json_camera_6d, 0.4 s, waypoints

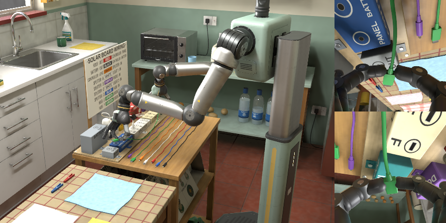R -48 -45 2423, -3 74 67, -100 -3 -1, 10, tips 0 -14 127, 23 79 145, 0 13 130, -23 81 144. L -236 138 1965, -18 98 8, 74 19 -64, 10, tips 0 15 129, 23 -83 143, 0 -13 131, -23 -78 145. Base. Camera 947, 1 -93 -37
{"right": {"position": [-0.048, -0.045, 2.423], "rotation": [-0.008, 0.668, -0.744, -1.000, -0.026, -0.012], "gripper": 0.010, "thumb": [0.000, -0.014, 0.127], "index": [0.023, 0.079, 0.145], "middle": [0.000, 0.013, 0.130], "ring": [-0.023, 0.081, 0.144]}, "left": {"position": [-0.236, 0.138, 1.965], "rotation": [0.646, 0.053, 0.762, 0.743, 0.189, -0.642], "gripper": 0.010, "thumb": [0.000, 0.015, 0.129], "index": [0.023, -0.083, 0.143], "middle": [0.000, -0.013, 0.131], "ring": [-0.023, -0.078, 0.145]}, "base": [0.000, 0.000, 0.000]}

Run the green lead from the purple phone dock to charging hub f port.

{"right": {"position": [-0.047, -0.059, 2.417], "rotation": [-0.016, 0.667, -0.745, -1.000, -0.027, -0.003], "gripper": 0.000, "thumb": [0.000, -0.003, 0.121], "index": [0.023, 0.078, 0.145], "middle": [0.000, -0.006, 0.117], "ring": [-0.023, 0.081, 0.144]}, "left": {"position": [-0.236, 0.124, 1.960], "rotation": [0.646, 0.052, 0.762, 0.743, 0.189, -0.642], "gripper": 0.000, "thumb": [0.000, 0.008, 0.125], "index": [0.023, -0.079, 0.145], "middle": [0.000, -0.003, 0.125], "ring": [-0.023, -0.077, 0.145]}, "base": [0.000, 0.000, 0.000]}
